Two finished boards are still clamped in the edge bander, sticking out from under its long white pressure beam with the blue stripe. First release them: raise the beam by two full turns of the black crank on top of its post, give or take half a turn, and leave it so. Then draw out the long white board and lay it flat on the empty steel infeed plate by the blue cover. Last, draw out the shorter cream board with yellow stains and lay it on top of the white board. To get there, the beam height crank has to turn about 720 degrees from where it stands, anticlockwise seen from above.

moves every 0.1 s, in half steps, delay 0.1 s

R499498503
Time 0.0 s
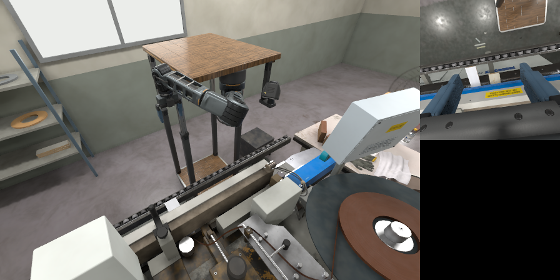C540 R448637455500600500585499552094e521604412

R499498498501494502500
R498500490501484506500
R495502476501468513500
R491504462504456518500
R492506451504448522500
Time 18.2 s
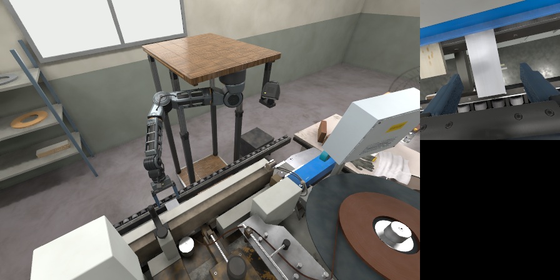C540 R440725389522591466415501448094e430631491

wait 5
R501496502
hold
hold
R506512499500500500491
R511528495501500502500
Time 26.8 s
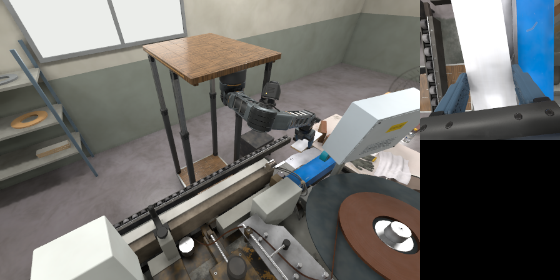C540 R640705471528594521559500420070e554615412

R527570516500516500500
R518548509500510500500
R508524503499506498500
hold
hold
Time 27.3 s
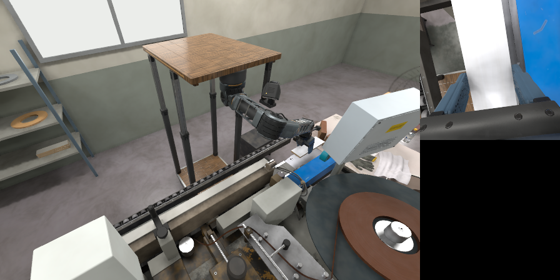C540 R644717474529594518552500415070e562624413

hold
R498496501
hold
hold
R496496500
hold
R498496501
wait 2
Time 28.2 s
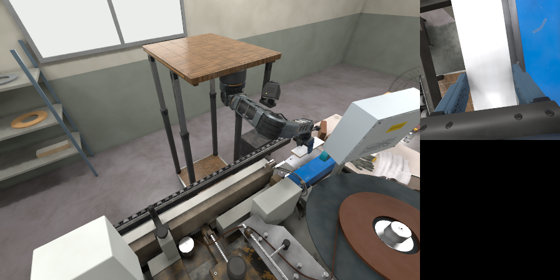C540 R644717474529594518552500415070e561624413

R496518502
R496542502
R496566502500498500500
R496578502
R496580502
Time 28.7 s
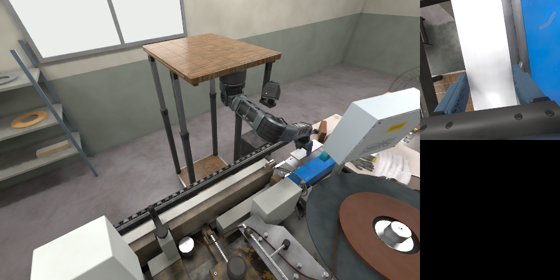C540 R644728474529594518553500415070e563634413

R496568502
R496548502e506534504
R496528502
R498510501
hold
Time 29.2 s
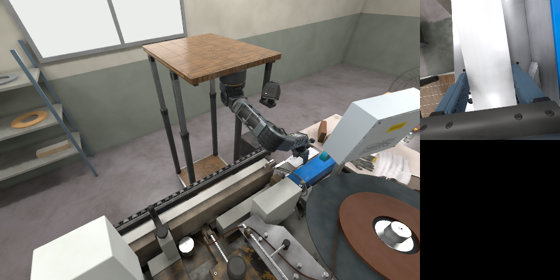C540 R643742474529594519553500415070e565642414

hold
R498502501500500500513
hold
hold
hold
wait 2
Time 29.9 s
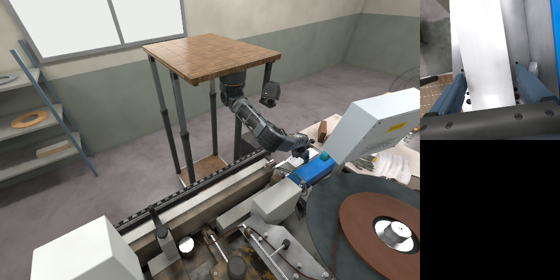C540 R644742473529594519553500415081e564642414

R497488504500500500513
R497470504
R495442498
R482418491
R466404485501498497500
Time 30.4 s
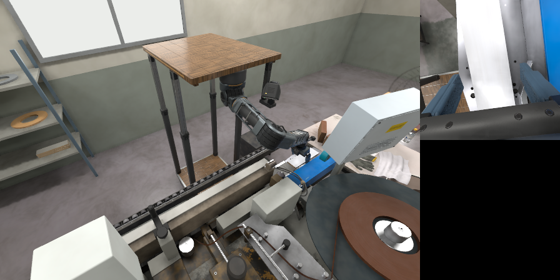C540 R642732473529594518553500415094e562635412

R449394475
R438390471503498496500e411404489
R433390470503498496500
R430392469503498496500
R424396465503498496500
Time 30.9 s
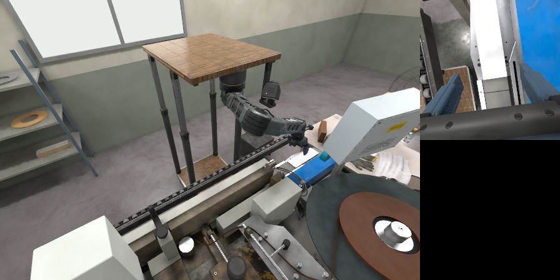C540 R627705465532593520555500416094e538611410

R418406461505498496500e357472509
R410418458505498496500e344496515
R401434453505498496500e341500528
R391450451
R384468450504498498500
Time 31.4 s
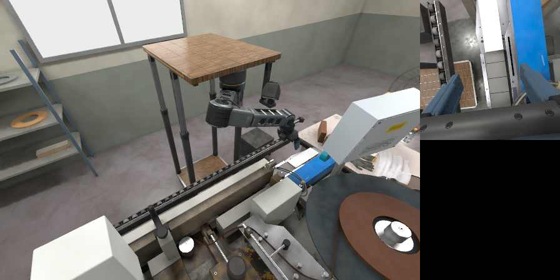C540 R600685451535591523556500417094e499605416

R379480453504498498500
R377488454503496496500
R376494456503496496500
R377498458502500499500
R376502461502506499500
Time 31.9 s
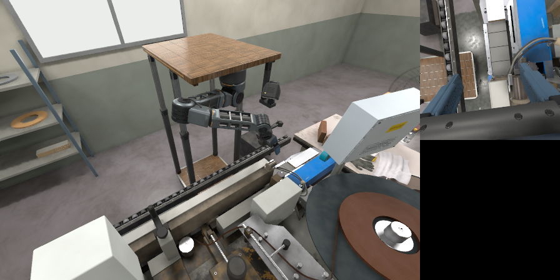C540 R568683439537589526557500418094e462613437

R374506462501512502500
R374508462501518502500
R374510462501524502500
R375512463501530502500e436506614
R373514464499536503500
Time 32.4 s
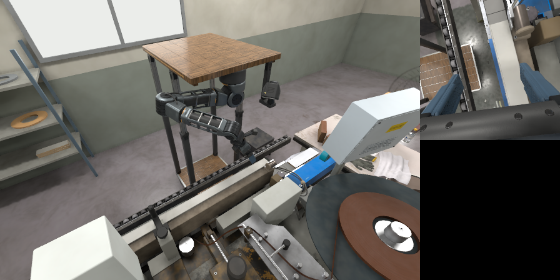C540 R536686428541589518538501408094e440617465

R371516465499542503500
R376520465500544504500
R376526465499546507500
R378536464500548509500
R382546465500552509500
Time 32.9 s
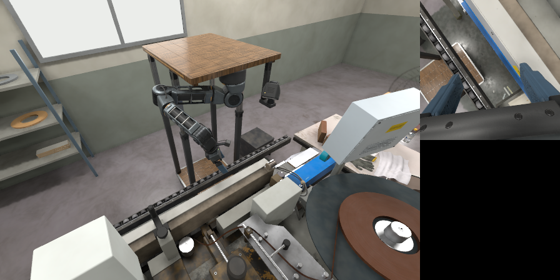C540 R504694417541591500498501400094e431619490

R393558464501552511500
R404572465502554514500
R418580470503554516500
R430580473501554513500
R442574479499554507500
